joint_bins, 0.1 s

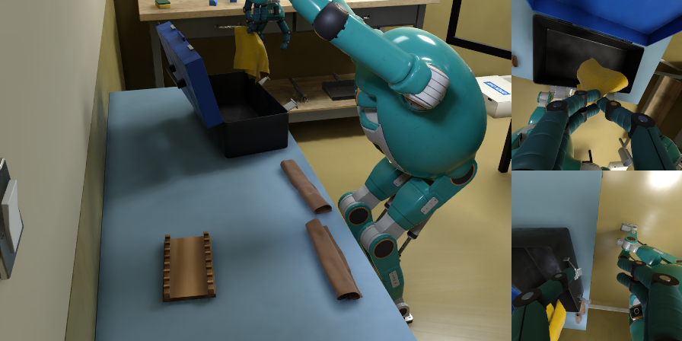R joints 138 123 -82 117 130 -97 -158, 357 -368 201, 4 35 -94, -99 -12 -9, 60, tips 0 -40 146, 12 38 147, -12 37 147. L joints 153 27 -68 52 -67 104 -7, 499 -109 347, 7 -23 -97, 25 -94 24, 0, tips 0 9 144, 12 -3 146, -12 -3 145. Torso joints 336. Base. Camera 874 1449 788, -21 -84 -51, -97 24 0

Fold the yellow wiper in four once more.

128 128 128 128 128 128 128 122 128 128 128 128 128 128 128 128 128 128 128 128 128 128 128 128 0 128 128 128 128 128 128 128 128 128 128 128 128 128
